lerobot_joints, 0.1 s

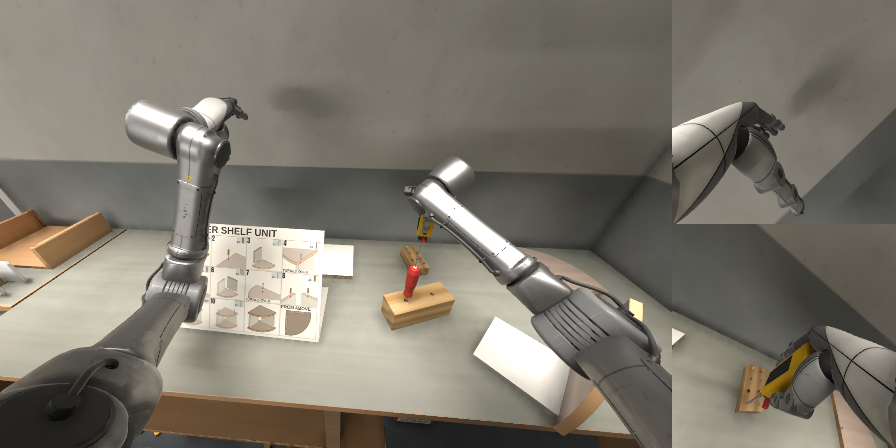R joints 70 19 -44 76 32 -86 49, 807 -20 208, 3 -2 -100, 100 8 3, 35, tips 14 23 133, 26 74 135, 8 75 135, -11 71 131. L joints 41 42 16 123 15 -87 9, 643 498 471, 69 32 -65, -68 -2 -73, 104, tips 9 10 133, 25 -112 135, 6 -113 135, -11 -113 131. Torso joints 710. Base. Head 20 33. Camera 141 33 609, 79 29 -55, 34 -94 0
{"right_j1.pos": 69.7, "right_j2.pos": 18.8, "right_j3.pos": -43.9, "right_j4.pos": 75.8, "right_j5.pos": 32.0, "right_j6.pos": -85.9, "right_j7.pos": 49.2, "right_grip.pos": 34, "right_thumb_x.pos": 14.0, "right_thumb_y.pos": 22.5, "right_thumb_z.pos": 133.4, "right_index_x.pos": 26.1, "right_index_y.pos": 73.6, "right_index_z.pos": 135.2, "right_middle_x.pos": 7.6, "right_middle_y.pos": 74.5, "right_middle_z.pos": 135.4, "right_ring_x.pos": -11.1, "right_ring_y.pos": 71.1, "right_ring_z.pos": 131.2, "left_j1.pos": 40.9, "left_j2.pos": 42.0, "left_j3.pos": 15.7, "left_j4.pos": 123.1, "left_j5.pos": 15.2, "left_j6.pos": -86.6, "left_j7.pos": 9.3, "left_grip.pos": 100, "left_thumb_x.pos": 8.8, "left_thumb_y.pos": 9.9, "left_thumb_z.pos": 133.1, "left_index_x.pos": 24.9, "left_index_y.pos": -112.4, "left_index_z.pos": 134.9, "left_middle_x.pos": 6.5, "left_middle_y.pos": -112.6, "left_middle_z.pos": 135.3, "left_ring_x.pos": -11.4, "left_ring_y.pos": -113.2, "left_ring_z.pos": 131.3, "t1.pos": 710.1, "forward.pos": 0.0, "left.pos": 0.0, "turn_left.pos": 0.0, "pan.pos": 20.1, "tilt.pos": 32.8}

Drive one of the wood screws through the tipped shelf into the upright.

{"right_j1.pos": 72.3, "right_j2.pos": 19.6, "right_j3.pos": -43.5, "right_j4.pos": 76.0, "right_j5.pos": 34.2, "right_j6.pos": -87.8, "right_j7.pos": 49.0, "right_grip.pos": 20, "right_thumb_x.pos": 10.0, "right_thumb_y.pos": 68.5, "right_thumb_z.pos": 114.4, "right_index_x.pos": 22.0, "right_index_y.pos": 44.8, "right_index_z.pos": 123.3, "right_middle_x.pos": 5.6, "right_middle_y.pos": 56.6, "right_middle_z.pos": 128.0, "right_ring_x.pos": -10.1, "right_ring_y.pos": 62.7, "right_ring_z.pos": 128.7, "left_j1.pos": 40.7, "left_j2.pos": 41.9, "left_j3.pos": 15.7, "left_j4.pos": 123.2, "left_j5.pos": 15.1, "left_j6.pos": -86.5, "left_j7.pos": 9.3, "left_grip.pos": 100, "left_thumb_x.pos": 8.8, "left_thumb_y.pos": 9.9, "left_thumb_z.pos": 133.1, "left_index_x.pos": 24.9, "left_index_y.pos": -112.5, "left_index_z.pos": 134.8, "left_middle_x.pos": 6.5, "left_middle_y.pos": -112.5, "left_middle_z.pos": 135.3, "left_ring_x.pos": -11.4, "left_ring_y.pos": -113.2, "left_ring_z.pos": 131.3, "t1.pos": 711.5, "forward.pos": -0.1, "left.pos": 0.1, "turn_left.pos": 0.0, "pan.pos": 20.0, "tilt.pos": 32.9}
